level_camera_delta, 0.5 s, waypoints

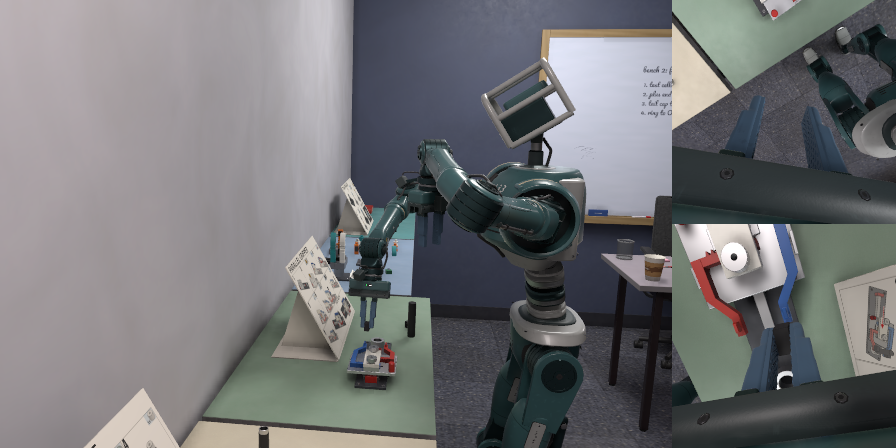R 94 597 1626, -6 96 -27, -98 0 22, 13. L 227 315 1431, 0 100 0, 80 0 60, 36. Base. Camera 703, 0 19 98, 100 -1 0

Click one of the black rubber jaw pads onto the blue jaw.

R492519486500490500487 L500500500
